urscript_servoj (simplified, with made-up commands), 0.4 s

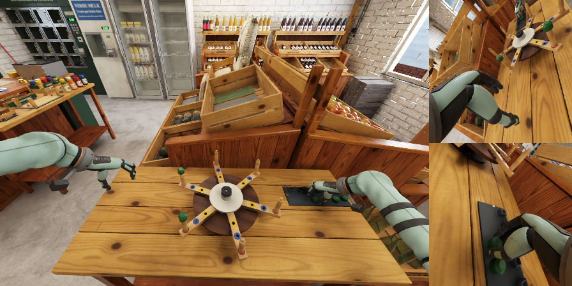R joints 24 52 -9 76 102 -78 -26, 510 -403 842, 0 0 -100, 71 70 0, 17, tips 12 24 105, 19 53 106, 4 53 105. L joints 75 96 -78 113 125 -46 -14, 452 303 1012, 0 0 -100, -63 77 0, 58, tips 13 -3 105, 18 -75 105, 3 -75 105. Torso joints 272. Base. Head 1 32. Camera 133 1 1413, 79 1 -61, 1 -100 0
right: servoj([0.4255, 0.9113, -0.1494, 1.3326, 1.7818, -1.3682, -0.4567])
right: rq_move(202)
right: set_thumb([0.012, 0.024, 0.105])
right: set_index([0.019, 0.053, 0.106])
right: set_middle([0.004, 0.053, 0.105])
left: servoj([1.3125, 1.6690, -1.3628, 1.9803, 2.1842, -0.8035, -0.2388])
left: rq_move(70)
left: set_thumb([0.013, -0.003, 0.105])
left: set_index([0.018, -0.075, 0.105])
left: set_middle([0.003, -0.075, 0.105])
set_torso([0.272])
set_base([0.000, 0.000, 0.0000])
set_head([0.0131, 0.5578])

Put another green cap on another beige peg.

right: servoj([0.4281, 0.9314, -0.1485, 1.3604, 1.7951, -1.3822, -0.4243])
right: rq_move(250)
right: set_thumb([0.013, 0.040, 0.101])
right: set_index([0.018, 0.044, 0.103])
right: set_middle([0.004, 0.049, 0.103])
left: rq_move(68)
left: set_thumb([0.013, -0.004, 0.105])
left: set_index([0.017, -0.075, 0.105])
left: set_middle([0.003, -0.074, 0.106])
set_base([0.000, 0.000, 0.0001])
